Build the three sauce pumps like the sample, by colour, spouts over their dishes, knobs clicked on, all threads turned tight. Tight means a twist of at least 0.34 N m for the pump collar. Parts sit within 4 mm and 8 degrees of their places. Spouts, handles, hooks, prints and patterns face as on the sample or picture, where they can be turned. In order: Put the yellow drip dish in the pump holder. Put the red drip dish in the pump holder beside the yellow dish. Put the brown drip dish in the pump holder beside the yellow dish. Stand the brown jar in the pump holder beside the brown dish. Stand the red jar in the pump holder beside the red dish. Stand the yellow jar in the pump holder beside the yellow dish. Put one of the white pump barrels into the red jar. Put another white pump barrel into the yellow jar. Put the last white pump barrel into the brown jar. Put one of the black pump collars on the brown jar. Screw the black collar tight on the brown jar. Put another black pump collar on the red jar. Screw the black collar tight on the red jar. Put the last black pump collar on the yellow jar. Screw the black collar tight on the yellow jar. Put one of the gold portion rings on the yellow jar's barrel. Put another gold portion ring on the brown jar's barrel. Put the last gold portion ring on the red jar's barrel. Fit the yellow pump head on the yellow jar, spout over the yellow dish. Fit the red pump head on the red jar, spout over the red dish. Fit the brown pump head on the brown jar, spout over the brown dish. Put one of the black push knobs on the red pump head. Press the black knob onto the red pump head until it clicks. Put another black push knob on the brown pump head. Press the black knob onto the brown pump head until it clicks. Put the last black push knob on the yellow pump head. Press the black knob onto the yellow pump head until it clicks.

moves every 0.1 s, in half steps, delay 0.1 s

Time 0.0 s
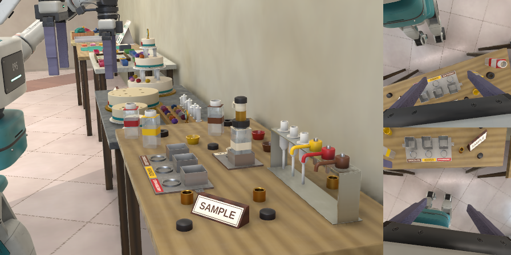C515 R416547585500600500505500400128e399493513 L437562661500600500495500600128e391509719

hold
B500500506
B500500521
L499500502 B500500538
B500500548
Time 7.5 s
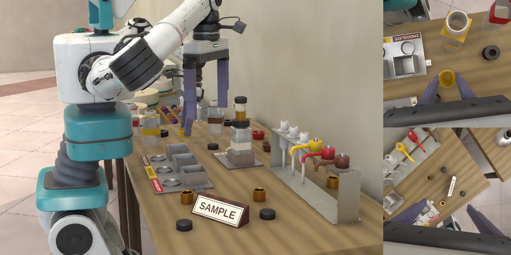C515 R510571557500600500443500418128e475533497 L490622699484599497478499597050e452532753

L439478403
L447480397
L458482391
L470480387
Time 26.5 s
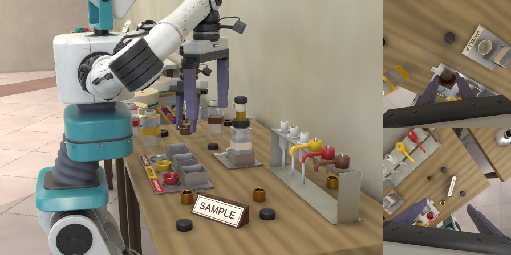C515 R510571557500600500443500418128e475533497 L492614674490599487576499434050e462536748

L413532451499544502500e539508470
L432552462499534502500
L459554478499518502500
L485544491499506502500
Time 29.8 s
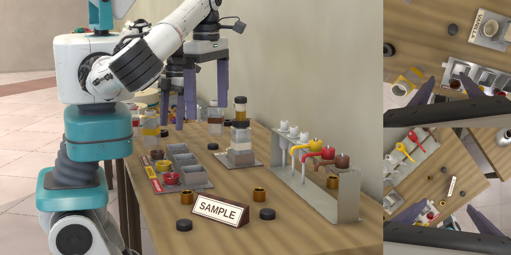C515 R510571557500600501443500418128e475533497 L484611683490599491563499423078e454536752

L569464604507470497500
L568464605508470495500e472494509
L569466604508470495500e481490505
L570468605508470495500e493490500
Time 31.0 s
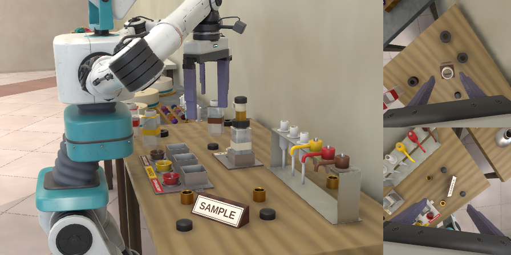C515 R510571557500600500443500418128e475533497 L523596742500600499596500471078e449534755

hold
hold
L502524501e503500499
L503550499
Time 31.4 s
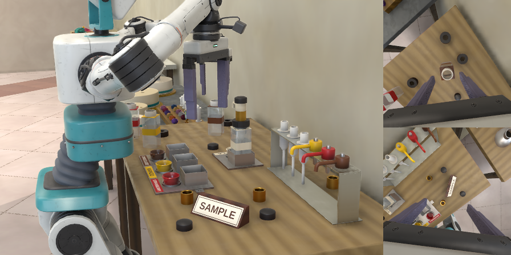C515 R510571557500600500443500418128e475533497 L524597742501600500596499471078e449535755

L501564498
L500568500
L500560500
L500546500
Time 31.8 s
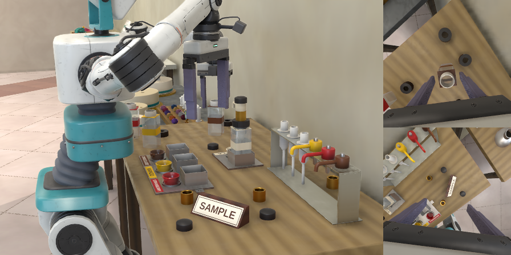C515 R510571557500600500443500418128e475533497 L524613742500600500596500471078e450540755

L500526500
hold
hold
L500498500500500500472
hold
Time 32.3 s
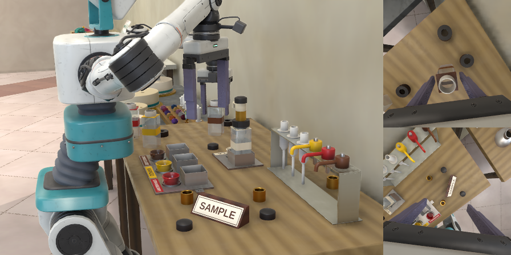C515 R510571557500600500443500418128e475533497 L524616742500600500596500471078e450541755

L500500500
hold
hold
hold
hold
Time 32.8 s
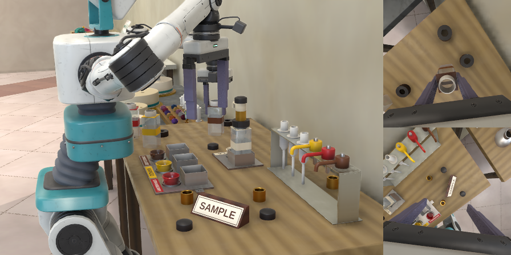C515 R510571557500600500443500418128e475533497 L524616742500600500596500471055e450541755

L500500500500500500492
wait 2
L494480490500498500500
L488460474500494500500
L475452444500490500500e487476502
L461456416499484502500e488472500
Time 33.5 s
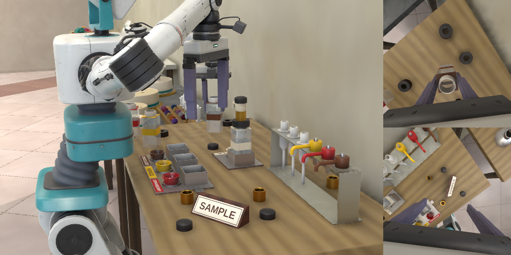C515 R510571557500600500443500418128e475533497 L522610738501600500597499474055e449539756

L453462402499480502500
L448470395499480502500
L449476390499480502500
L450478389499478502500
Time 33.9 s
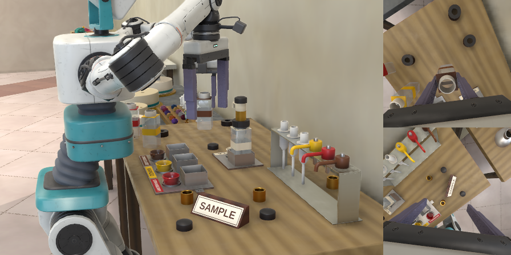C515 R510571557500600500443500418128e475533497 L510602713501600501600499490055e447534755

L449480390499478502500e524472484
L449482390497478501500e530466476
L448486388497478501500e543468467
L448488388499478502500e551466461
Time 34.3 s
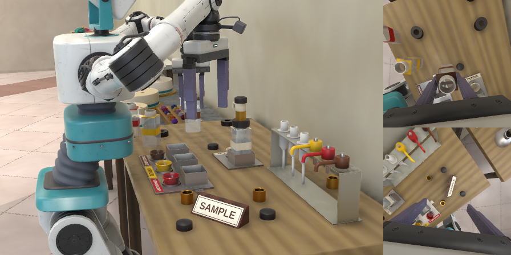C515 R510571557500600500443500418128e475533497 L499599692501600501600499506055e452529752

L451494394499480502500e555468454
L457502405497482501500e550468451
L469512431497486501500e540482461
L482518457497492501500e529496475
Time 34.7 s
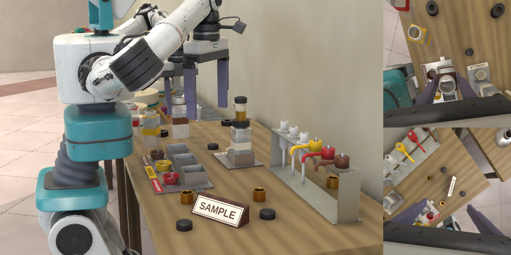C515 R510571557500600500443500418128e475533497 L489598671501600501598499520055e463521742

L492514479
hold
hold
hold
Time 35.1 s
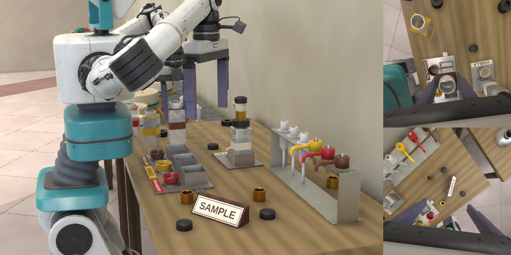C515 R510571557500600500443500418128e475533497 L487601667500600500597500522055e467521738

L503512499
L501526498
L500530500
L500530500
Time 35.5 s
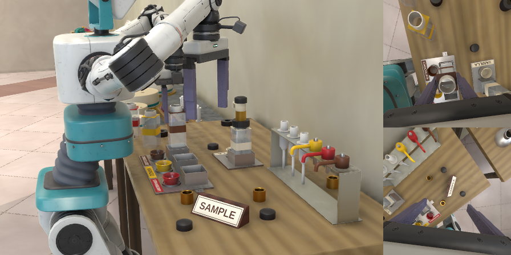C515 R510571557500600500443500418128e475533497 L487604667500600500597500522055e468522738

L500534500
L500538500
L500534500
L500524500
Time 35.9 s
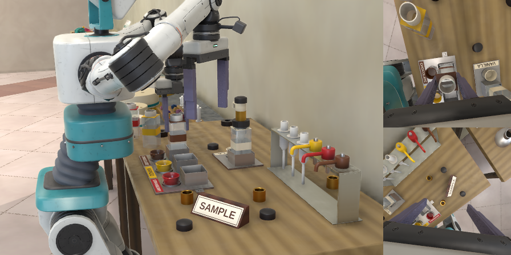C515 R510571557500600500443500418128e475533497 L488612667500600500597500522055e470526738

L500512500
hold
hold
L500500500499500502515
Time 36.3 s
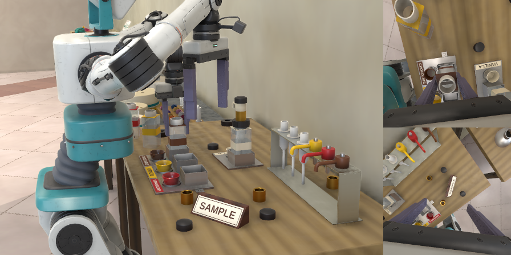C515 R510571557500600500443500418128e475533497 L488614667500600500597500522055e471528738

hold
hold
hold
hold
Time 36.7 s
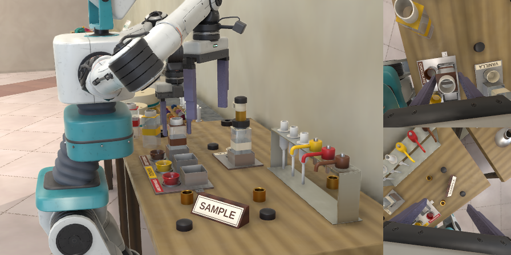C515 R510571557500600500443500418128e475533497 L488614667500600499597500522070e471528738

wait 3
L500474500e492478498
L499442502500500500508
L498412508
L496400523500502500500
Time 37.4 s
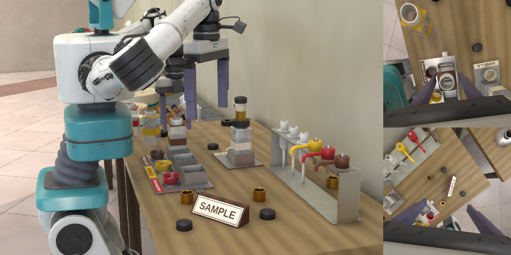C515 R510571557500600500443500418128e475533497 L487608667500600499597500522070e469524738

L486422564498506499500
L476454602494510499500
L470478622493510500500e364550584
L465492626493512500500e358562567
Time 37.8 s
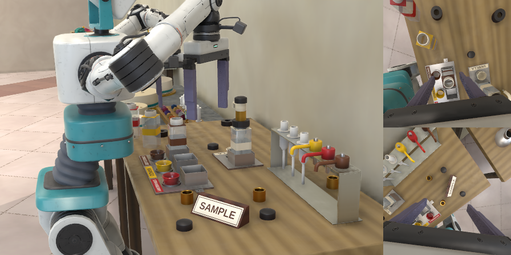C515 R510571557500600501443500418128e475533497 L485591680501600497598500518078e452523750

L454498621496512500500
L444500618496512500500
L431502612496512500500
L419502605495512501500
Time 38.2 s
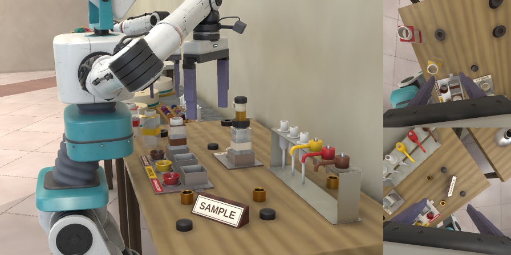C515 R510571557500600501443500418128e475533497 L475590707501600491600500509078e419539762

L409502595495512501500
L404502587495512501500
L405510578497512501500e398552453
L413520569496510502500e401520448
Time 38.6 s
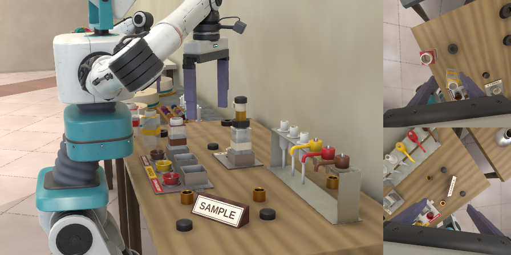C515 R510571557500600501443500418128e475533497 L456590728501599484600499500078e391557757

L435528550498506503500e424494455
L464532530501504503500e453488470
L483522513e477492484
hold
